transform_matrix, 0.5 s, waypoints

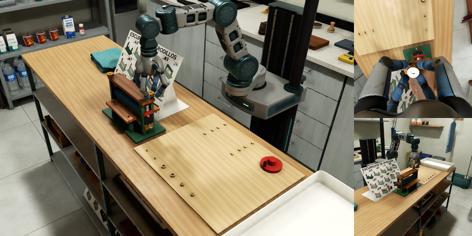R 608 -18 200, 0 0 -100, 54 -84 0, 35, tips 0 -27 157, 27 0 157, 0 27 157, -27 0 157. Base. Camera 1209 986 875, -48 -67 -56, -81 59 0
matrix: 0.839 0.545 0.004 0.608 0.545 -0.839 -0.002 -0.018 0.002 0.003 -1.000 0.200; gripper: 0.035; thumb: 0.000 -0.027 0.157; index: 0.027 0.000 0.157; middle: 0.000 0.027 0.157; ring: -0.027 0.000 0.157
base: 0.000 0.000 0.000

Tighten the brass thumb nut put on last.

matrix: -0.200 0.980 -0.001 0.607 0.980 0.200 -0.001 -0.018 -0.001 -0.001 -1.000 0.200; gripper: 0.038; thumb: 0.000 -0.029 0.158; index: 0.028 0.000 0.158; middle: 0.000 0.028 0.157; ring: -0.028 0.000 0.158
